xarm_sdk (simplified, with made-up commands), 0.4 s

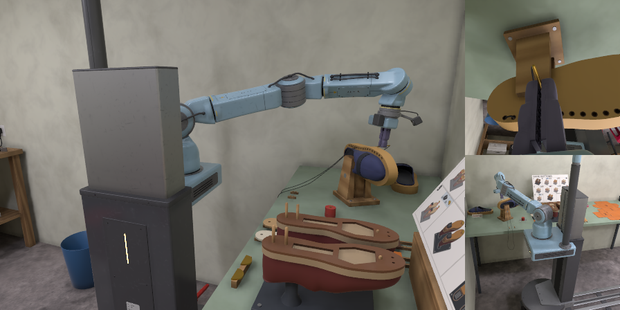R 296 -643 1001, -6 10 -99, -87 -50 0, 2. Base. Camera -826 -557 1222, 90 36 -24, 37 -93 -2
arm.set_servo_cartesian([295.7, -643.4, 1001.0, 179.8, 6.6, -60.1])
arm.set_gripper_position(18)
base.move(0.0, 0.0, 0.0)

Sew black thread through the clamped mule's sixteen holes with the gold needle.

arm.set_servo_cartesian([293.2, -638.4, 1000.9, 179.8, 7.1, -60.1])
arm.set_gripper_position(0)
base.move(-0.1, 0.0, 0.0)
